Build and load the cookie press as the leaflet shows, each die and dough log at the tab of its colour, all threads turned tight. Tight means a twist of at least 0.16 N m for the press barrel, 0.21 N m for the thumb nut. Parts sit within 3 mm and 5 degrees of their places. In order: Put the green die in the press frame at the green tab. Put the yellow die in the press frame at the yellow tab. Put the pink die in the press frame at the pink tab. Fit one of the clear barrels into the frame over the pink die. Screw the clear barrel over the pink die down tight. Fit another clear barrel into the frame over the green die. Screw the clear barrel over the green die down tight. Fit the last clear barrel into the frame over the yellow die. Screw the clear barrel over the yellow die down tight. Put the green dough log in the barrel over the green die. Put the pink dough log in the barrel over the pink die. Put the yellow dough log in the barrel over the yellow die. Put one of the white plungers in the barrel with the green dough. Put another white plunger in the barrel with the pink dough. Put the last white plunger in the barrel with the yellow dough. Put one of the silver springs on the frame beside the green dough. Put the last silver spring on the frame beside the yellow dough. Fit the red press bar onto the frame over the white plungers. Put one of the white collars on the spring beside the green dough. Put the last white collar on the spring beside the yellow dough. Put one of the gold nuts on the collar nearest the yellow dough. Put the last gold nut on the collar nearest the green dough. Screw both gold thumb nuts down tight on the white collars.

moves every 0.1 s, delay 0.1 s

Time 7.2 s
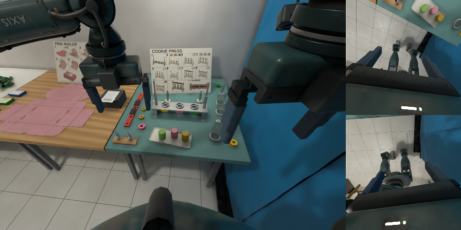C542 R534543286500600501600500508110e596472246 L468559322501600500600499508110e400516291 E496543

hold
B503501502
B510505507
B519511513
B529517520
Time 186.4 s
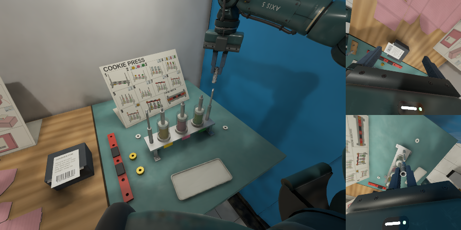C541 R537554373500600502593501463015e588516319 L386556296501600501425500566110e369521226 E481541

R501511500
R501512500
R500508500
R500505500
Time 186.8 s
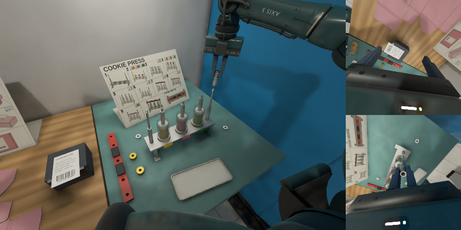C541 R538558373500600502593501463015e589517318 L386556296501600501425500566110e369521226 E481541

hold
R500501500
hold
hold
hold
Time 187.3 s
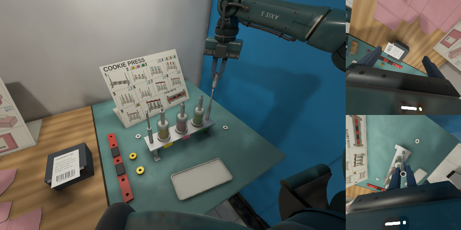C541 R538559373500600502593501463015e589518318 L386556296501600501425500566110e369521226 E481541

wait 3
R499501500499500500500
R499503499
R500506499
R501509500
R500517500
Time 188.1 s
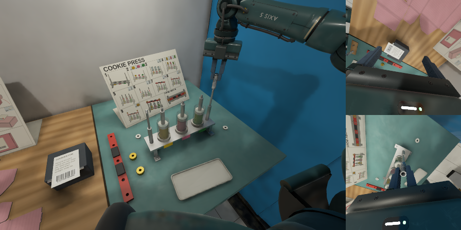C541 R537561373500600501593501463015e589518319 L386556296501600501425500566110e369521226 E481541

R500525500
R500529500
R500529500
R500529500
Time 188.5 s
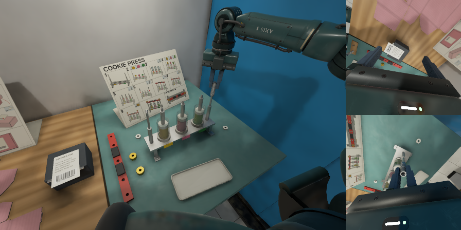C541 R537570373500600501593501463015e590522319 L386556296501600501425500566110e369521226 E481541

R501527500
R500519500
R500509500
R500503500
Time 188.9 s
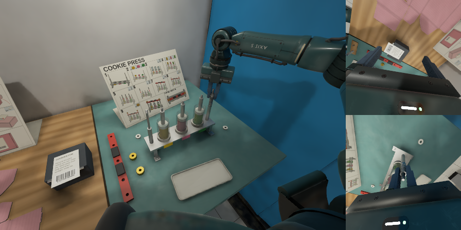C541 R537582373499600501593501463015e591527319 L386556296501600501425500566110e369521226 E481541

hold
hold
R500501500500500500516
hold
hold
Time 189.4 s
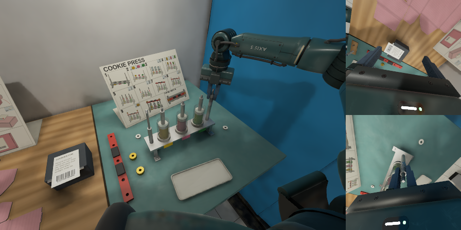C541 R537582373499600501593501463019e591527320 L386556296501600501425500566110e369521226 E481541

hold
R500486500e498492500
R500464500e496483499
R495459492
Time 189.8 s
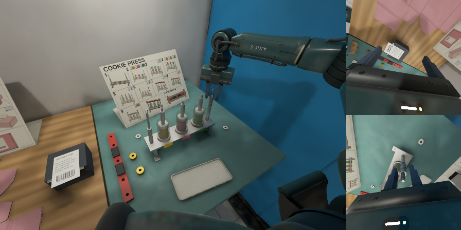C541 R537580373499600501593501463031e591526319 L386556296501600501425500566110e369521226 E481541

R488473477499500500500
R483493464
R480507459
R478515457
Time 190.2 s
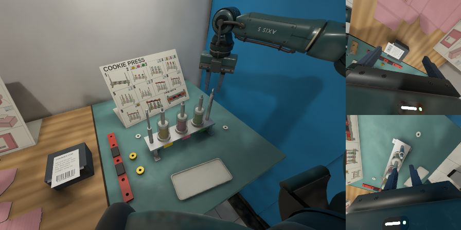C541 R533569364500600500593500463031e593521317 L386556296501600501425500566110e369521226 E481541

R478517455499500500500
R478517456
R477517456e495499503
R476516457e492497505
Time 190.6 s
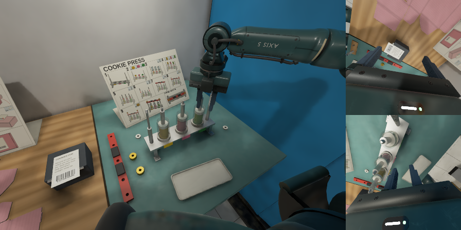C541 R524576344500600500593500463031e594522317 L386556296501600501425500566110e369521226 E481541

R476516458e488498507
R476516457
R476516457
R476516457
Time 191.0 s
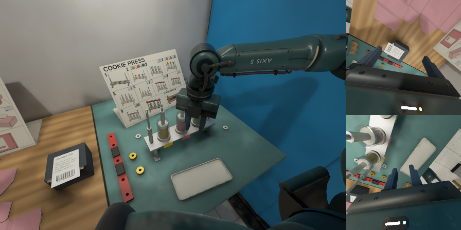C541 R514583325500600500593500463031e589521320 L386556296501600501425500566110e369521226 E481541

R476516457
R476516457
R476516457e459498513
R476516457500500500500e454497512
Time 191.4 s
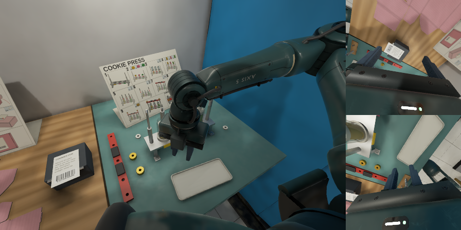C541 R504590306500600500593500463031e575521326 L386556296501600501425500566110e369521226 E481541

R476516457
R476517457
R476517458
R481518464500500501500
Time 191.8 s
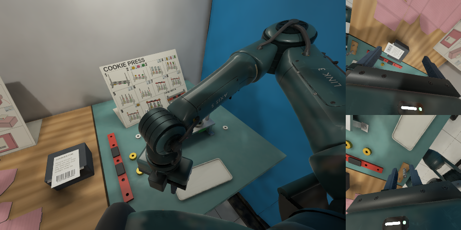C541 R494598287500600500593500464031e552522329 L386556296501600501425500566110e369521226 E481541

R488520477
R494518489
R498509496
hold
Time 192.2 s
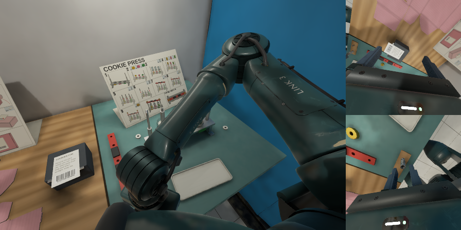C541 R488606276499600500593501464031e536527329 L386556296501600501425500566110e369521226 E481541

hold
hold
hold
R500505501
R500510502
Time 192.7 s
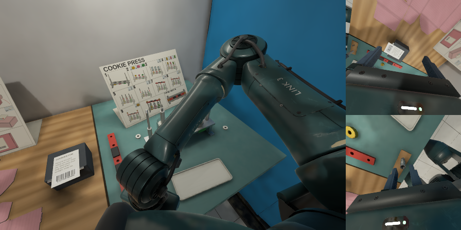C541 R488606275499600499593501464031e536528329 L386556296501600501425500566110e369521226 E481541

R500515501
R500518500
R500515500e493506498
R500509500e496502499
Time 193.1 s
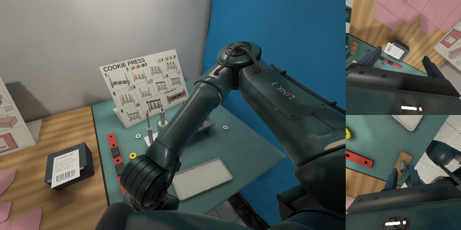C541 R488612276499600499593501464031e535532329 L386556296501600501425500566110e369521226 E481541

hold
R500501500
hold
hold
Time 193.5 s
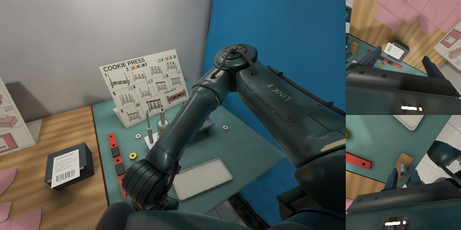C541 R488615276499600499593501463031e534532329 L386556296501600501425500566110e369521226 E481541

R500500500501500500480
hold
hold
hold
hold
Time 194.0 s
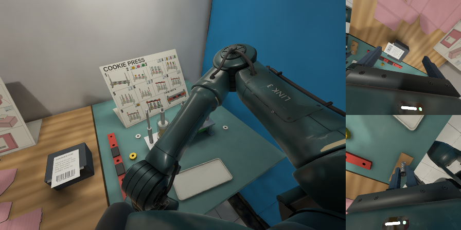C541 R488615276499600500593501464015e534532329 L386556296501600501425500566110e369521226 E481541

hold
R500500500499500500495
hold
hold
hold
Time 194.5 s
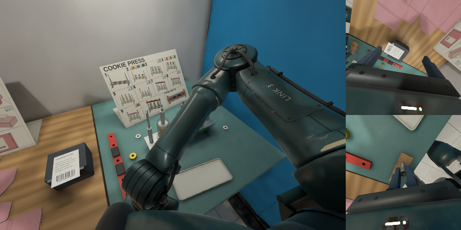C541 R488615276499600499593501463015e534532329 L386556296501600501425500566110e369521226 E481541

hold
R500482500
R499465502
R498459511
R497461522
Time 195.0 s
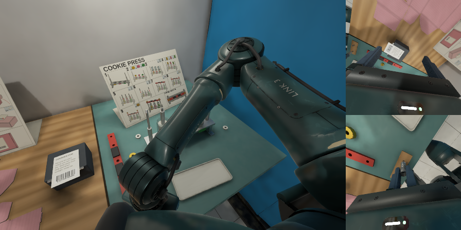C541 R487607276499600500593501464015e536528329 L386556296501600501425500566110e369521226 E481541

R495465531
R493469537
R493470540501501499500
R493471540
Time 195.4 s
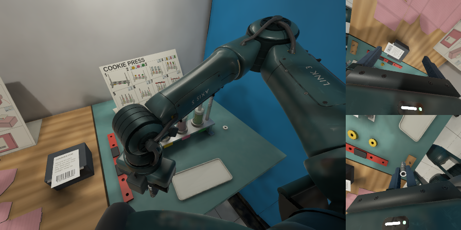C541 R485591289499600499593501464015e547520329 L386556296501600501425500566110e369521226 E481541

R494471540501500500500
R494471540
R494471540e508491497
R494471539e502489496
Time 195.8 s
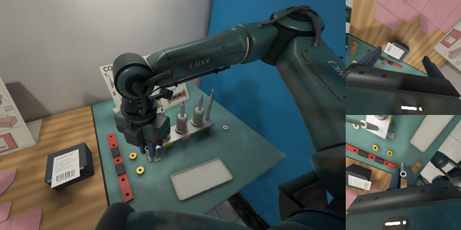C541 R482578306499600501593501463015e554516328 L386556296501600501425500566110e369521226 E481541

R494471540
R494471539
R494471540
R494472538
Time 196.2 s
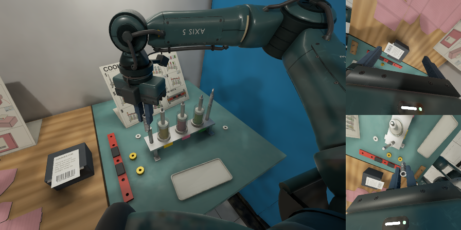C541 R479565324499600501593501463015e555513327 L386556296501600501425500566110e369521226 E481541

R495477531
R496484523
R498497513
R499508504
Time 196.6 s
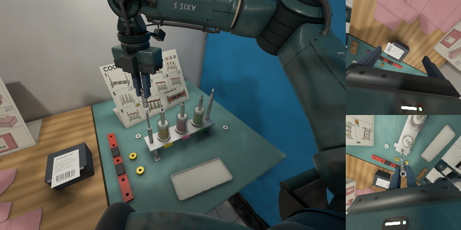C541 R477555337500600501593501463015e551511326 L386556296501600501425500566110e369521226 E481541

R500511501
R501509500
R501506499
R500503500
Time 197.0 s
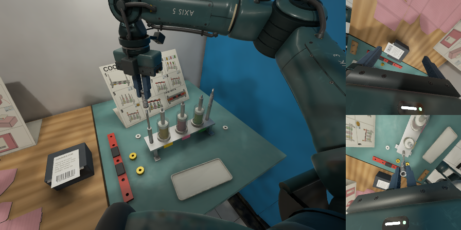C541 R477559339500600501593501463015e551512327 L386556296501600501425500566110e369521226 E481541

R499501500
hold
hold
hold
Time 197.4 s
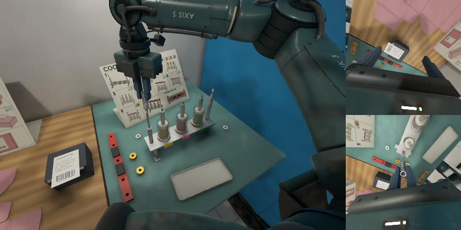C541 R477559338500600501593501463015e551513327 L386556296501600501425500566110e369521226 E481541

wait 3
R501501500
R501503500499500500500
R500506500
R500509500
R500517499
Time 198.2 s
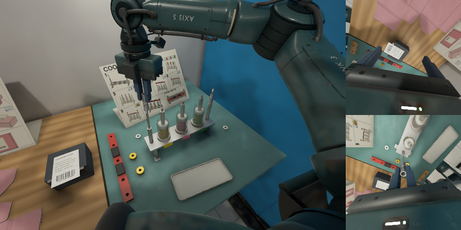C541 R477561338500600500593501463015e551514327 L386556296501600501425500566110e369521226 E481541

R500525500e502507502
R500529500
R500528500
R500529500
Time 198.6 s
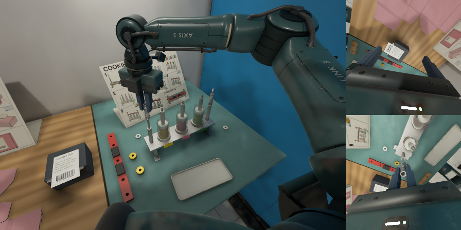C541 R477572338500600500593500463015e552517328 L386556296501600501425500566110e369521226 E481541

R500527500
R501519500
R500509500
R500504500
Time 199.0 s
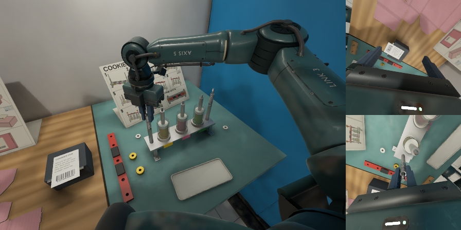C541 R477582338499600500593501463015e552522329 L386556296501600501425500566110e369521226 E481541

R500501500
hold
hold
R500500500500500500531
hold
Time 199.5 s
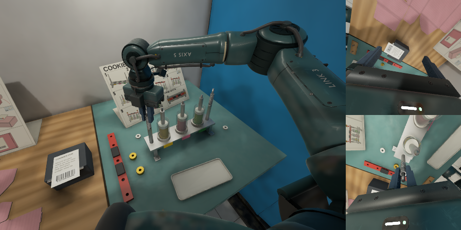C541 R477582338499600500593501463015e552522330 L386556296501600501425500566110e369521226 E481541

hold
hold
hold
hold
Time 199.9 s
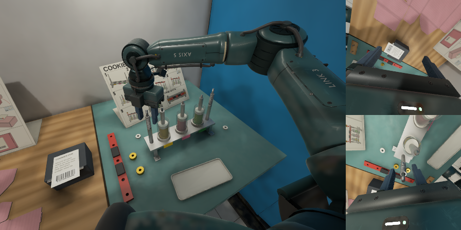C541 R477582338499600500593501463046e552522330 L386556296501600501425500566110e369521226 E481541

R500487500
R500465500
R495469491500495500500
R488502475500485500500
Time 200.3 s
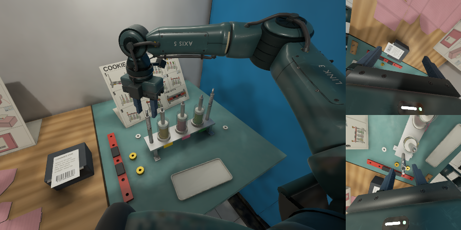C541 R476573338499600501593501464046e552519329 L386556296501600501425500566110e369521226 E481541

R482530466500479500500
R479539466500477500500
R475540472500477500500e472516501
R470541480500477500500
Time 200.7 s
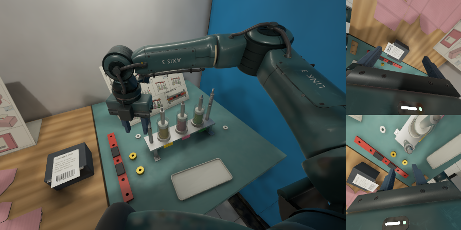C541 R469585324499600500600501494046e545523329 L386555296501600501425500566110e369521226 E481541

R466541490500477500500
R464540499500477501500
R465540506500477501500
R467542510500477500500
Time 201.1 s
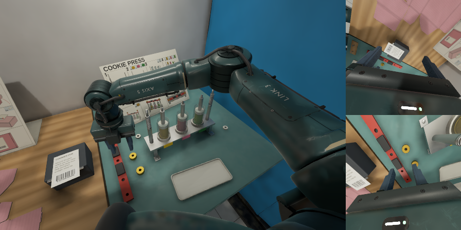C541 R454603321499600500596501529046e530533328 L386555296501600501425500566110e369521226 E481541

R474541510501482500500
R485536506501490501500
R494523503
R499510502
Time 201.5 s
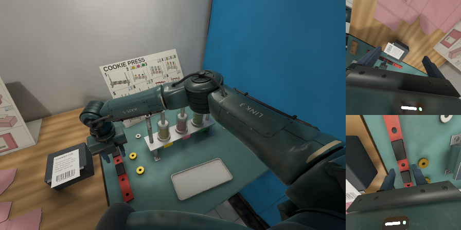C541 R444619324499600500587500549046e518544323 L386556296501600501425500566110e369521226 E481541

R500502501500500500500
hold
hold
hold
R500504500
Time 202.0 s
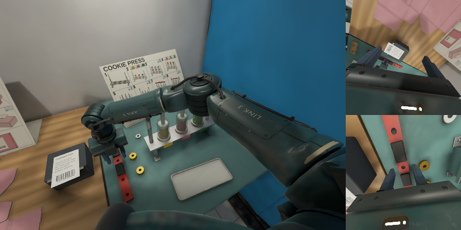C541 R444620324499600500587501550046e517546323 L386555296501600501425500566110e369521226 E481541

R500509501
R500512501
R500512500
R500507500
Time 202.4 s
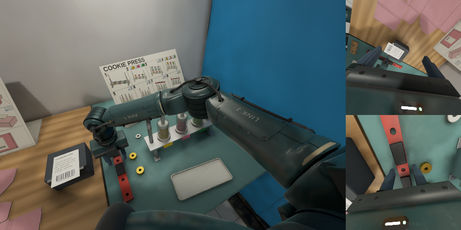C541 R444624324499600500587501549046e517548322 L386556296501600501425500566110e369521226 E481541

hold
hold
R500500500
R500500500500500500477
hold
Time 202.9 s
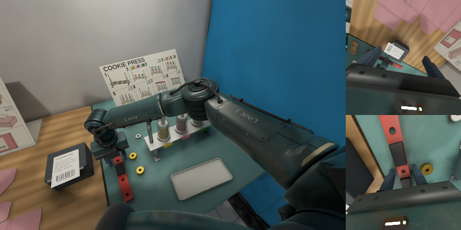C541 R444625324499600500587501549046e516549322 L386556296501600501425500566110e369521226 E481541

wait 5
R500500500500500500490
hold
hold
hold
hold
R500485501
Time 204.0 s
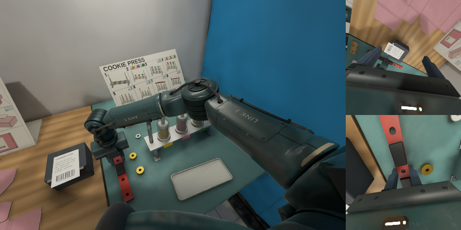C541 R444625324499600500587501549030e516549322 L386556296501600501425500566110e369521226 E481541

R501468503500501500500
R503456507500503500500
R505452511500506500500
R509451518500514500500
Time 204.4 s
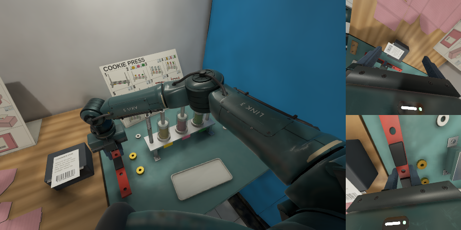C541 R445614326499600500588501548030e518543324 L386556296501600501425500566110e369521226 E481541

R512455523501521500500
R515460528501524501500
R518464532501525501500
R522468534501525500500
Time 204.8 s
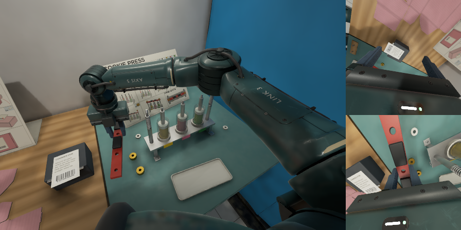C541 R450594335499600502598501521030e525532326 L386556296501600501425500566110e369521226 E481541

R526471534500524500500e520482503
R530473532500524501500
R534472529501525501500
R536472523501524500500
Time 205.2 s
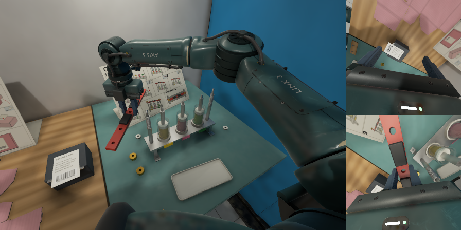C541 R461582350498600502599502484030e534525328 L386556296501600501425500566110e369521226 E481541

R539471517500524500500
R542473510500524501500
R543473505500524501500
R544473500500524501500
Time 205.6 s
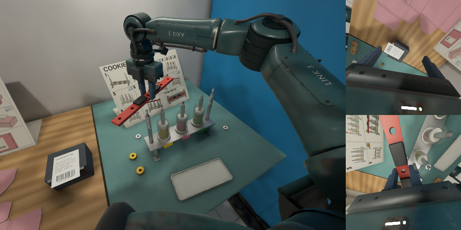C541 R478570358498600503586503449030e549519329 L386556296501600501425500566110e369521226 E481541

R544475497500524500500
R546480494500525500500
R545488491500523501500e543493488
R532503493500514501500
